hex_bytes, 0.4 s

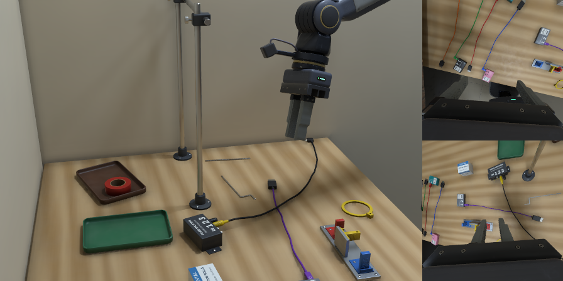R 162 424 985, -18 92 -34, -33 27 91, 27. L 362 369 579, 0 100 0, -36 0 93, 110. Base. Camera 614, 0 41 91, 100 1 0

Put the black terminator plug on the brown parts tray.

9B29F9B0EA3AAA387DD9E800800800800800800000800800800
